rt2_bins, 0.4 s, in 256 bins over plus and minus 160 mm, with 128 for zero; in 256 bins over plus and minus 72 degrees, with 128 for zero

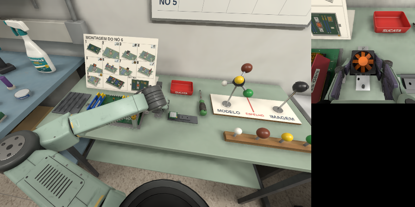R 706 64 37, 64 0 -77, -1 -100 0, 57. Base. Head 9 46. Camera 236 12 528, 69 10 -72, 15 -99 0

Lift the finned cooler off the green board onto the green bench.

0 128 128 127 128 128 128 101 128 128 128 128 128
